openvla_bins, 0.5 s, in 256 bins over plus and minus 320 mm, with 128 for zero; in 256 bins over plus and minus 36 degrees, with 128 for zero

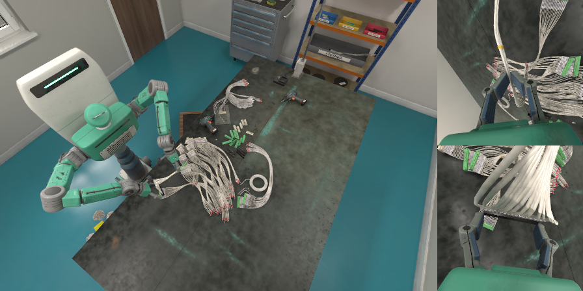R -388 292 1415, 58 25 77, 50 64 -58, 88. L -254 153 1383, 24 82 52, -57 -32 76, 5. Base. Camera 2312, -1 -54 -84

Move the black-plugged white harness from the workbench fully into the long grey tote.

129 126 132 128 134 127 174 129 123 125 142 134 129 0 128 128 128
